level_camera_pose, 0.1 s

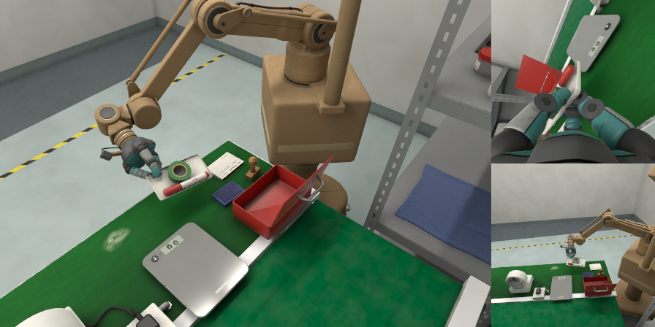R -244 673 675, 67 34 -66, -24 94 24, 1, tips 0 -14 120, 8 4 119, -9 5 119. Camera 783, 0 68 73, 100 0 0
R439668419567534434476594524001t500500500i500500500m500500500

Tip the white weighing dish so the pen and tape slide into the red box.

R447666411574533441474594521000t500517487i483491485m518490483
